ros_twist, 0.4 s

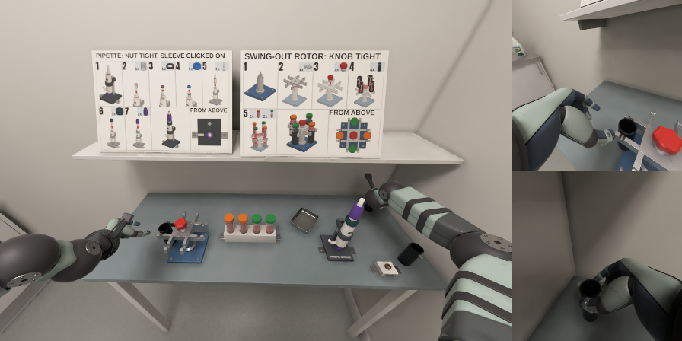R 565 -649 84, 69 -23 -69, -32 -95 0, 21, tips 13 17 105, 12 63 106, 5 37 62, -8 34 55. L 522 251 176, 47 -46 -75, -70 -72 0, 26, tips 12 -13 104, 12 -67 105, 5 -36 62, -8 -33 55. Base. Head -12 35. Camera 140 -19 611, 80 -17 -58, -21 -98 0

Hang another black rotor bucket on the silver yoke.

right_twist: {linear: {x: -0.026, y: -0.006, z: 0.030}, angular: {x: 0.00, y: 0.00, z: 0.15}}
right_gripper: {position: 0.005}
right_thumb: {thumb_x: 0.002, thumb_y: 0.026, thumb_z: -0.007}
right_index: {index_x: 0.002, index_y: -0.024, index_z: -0.006}
right_middle: {middle_x: 0.000, middle_y: 0.000, middle_z: -0.007}
right_ring: {ring_x: 0.000, ring_y: 0.000, ring_z: -0.006}
left_twist: {linear: {x: 0.001, y: 0.000, z: -0.001}, angular: {x: 0.00, y: 0.00, z: 0.00}}
left_gripper: {position: 0.026}
left_thumb: {thumb_x: 0.000, thumb_y: 0.000, thumb_z: 0.000}
left_index: {index_x: 0.000, index_y: 0.000, index_z: 0.000}
left_middle: {middle_x: 0.000, middle_y: 0.000, middle_z: 0.000}
left_ring: {ring_x: 0.000, ring_y: 0.000, ring_z: 0.000}
cmd_vel: {linear: {x: 0.000, y: 0.000}, angular: {z: 0.000}}
head: {pan: 0.00, tilt: 0.00}
